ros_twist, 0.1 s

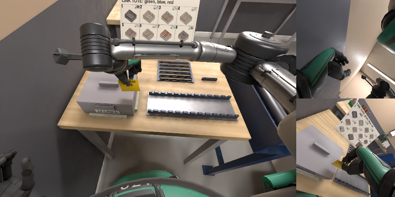R 427 -1 163, 0 -13 -99, 96 -28 4, 0, tips 15 41 124, 24 53 125, 6 54 125, -9 41 57, -20 39 53. L 205 245 193, 65 -45 61, -16 -87 -46, 21, tips 15 -29 124, 21 -64 126, 4 -65 125, -12 -65 122, -28 -67 110. Base. Head -10 49. Camera 114 -13 481, 58 -11 -81, -17 -99 1

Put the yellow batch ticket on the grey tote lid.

right_twist: {linear: {x: -0.050, y: 0.203, z: -0.004}, angular: {x: -0.08, y: -0.01, z: -0.02}}
right_gripper: {position: 0.000}
right_thumb: {thumb_x: 0.000, thumb_y: 0.000, thumb_z: 0.000}
right_index: {index_x: 0.000, index_y: 0.000, index_z: 0.000}
right_middle: {middle_x: 0.000, middle_y: 0.000, middle_z: 0.000}
right_ring: {ring_x: 0.000, ring_y: 0.000, ring_z: 0.000}
right_little: {little_x: 0.000, little_y: 0.000, little_z: 0.000}
left_twist: {linear: {x: 0.000, y: 0.000, z: 0.000}, angular: {x: 0.00, y: 0.00, z: 0.00}}
left_gripper: {position: 0.021}
left_thumb: {thumb_x: 0.000, thumb_y: 0.000, thumb_z: 0.000}
left_index: {index_x: 0.000, index_y: 0.000, index_z: 0.000}
left_middle: {middle_x: 0.000, middle_y: 0.000, middle_z: 0.000}
left_ring: {ring_x: 0.000, ring_y: 0.000, ring_z: 0.000}
left_little: {little_x: 0.000, little_y: 0.000, little_z: 0.000}
cmd_vel: {linear: {x: 0.000, y: 0.000}, angular: {z: 0.00}}
head: {pan: 0.00, tilt: 0.00}
